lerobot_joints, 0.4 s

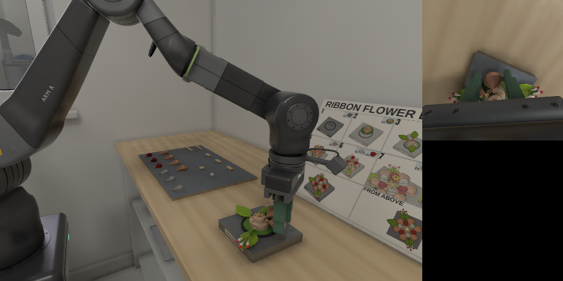R joints 22 49 69 0 62 39, 580 -280 50, 0 0 -100, -87 -49 0, 37. Torso joints 384. Base. Camera 247 -601 346, 45 85 -27, 88 -47 -1
{"j1.pos": 22.0, "j2.pos": 48.6, "j3.pos": 69.0, "j4.pos": 0.1, "j5.pos": 62.4, "j6.pos": 38.7, "grip.pos": 34, "t1.pos": 384.3, "forward.pos": 0.0, "left.pos": 0.0, "turn_left.pos": 0.0}

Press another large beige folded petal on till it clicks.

{"j1.pos": 18.9, "j2.pos": 43.8, "j3.pos": 78.1, "j4.pos": -8.6, "j5.pos": 51.0, "j6.pos": 46.8, "grip.pos": 34, "t1.pos": 384.3, "forward.pos": 0.0, "left.pos": -0.1, "turn_left.pos": 0.0}
